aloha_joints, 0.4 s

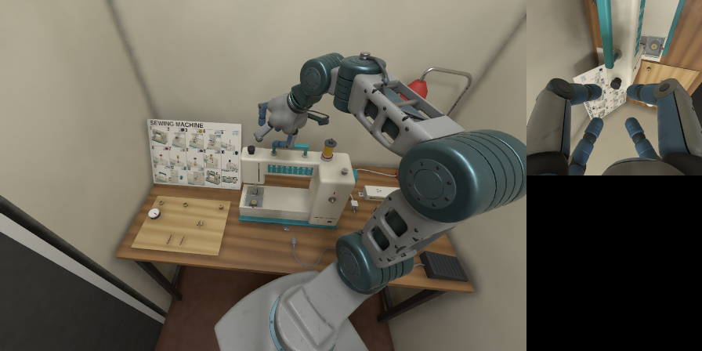R joints 81 -73 -11 107 -22 51 -93, 496 -130 1133, 54 16 -83, -28 96 0, 56, tips 0 -37 157, 37 0 157, 0 37 157, -37 0 157. Torso joints 565. Base. Head -26 47. Camera 11 128 1537, 61 -30 -74, -44 -90 0
[1.414, -1.279, -0.191, 1.860, -0.377, 0.886, -1.627, 0.35, 0.000, -0.037, 0.157, 0.037, 0.000, 0.157, 0.000, 0.037, 0.157, -0.037, 0.000, 0.157, 0.565, 0.000, 0.000, 0.000, -0.455, 0.826]

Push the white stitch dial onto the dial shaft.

[1.205, -1.320, -0.086, 1.855, -0.318, 0.751, -1.407, 0.35, 0.000, -0.036, 0.157, 0.037, 0.000, 0.158, 0.000, 0.037, 0.158, -0.037, 0.000, 0.158, 0.565, 0.000, 0.000, 0.000, -0.455, 0.826]
